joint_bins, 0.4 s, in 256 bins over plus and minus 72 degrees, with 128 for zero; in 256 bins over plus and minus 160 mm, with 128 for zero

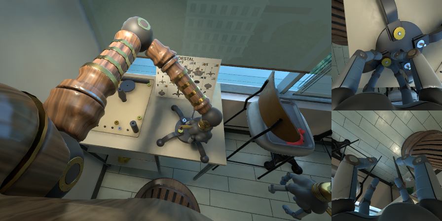R joints 107 89 -128 135 60 -65 -55, 304 -500 933, 0 0 -100, 0 100 0, 80, tips 0 -50 179, 50 0 179, 0 50 179, -50 0 179. L joints 8 92 -126 116 70 -66 -1, 472 -37 925, 12 11 -99, 42 90 15, 38, tips 0 29 179, 29 -3 178, -3 -28 178, -28 2 178. Torso joints 471. Base. Camera 102 18 1702, 52 17 -84, 31 -95 0

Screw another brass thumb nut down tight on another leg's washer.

128 128 128 128 128 128 128 104 128 128 128 128 128 128 128 128 128 128 128 128 131 125 132 129 127 124 159 53 128 128 128 128 129 128 129 130 128 128 128 128 128 128 128 128
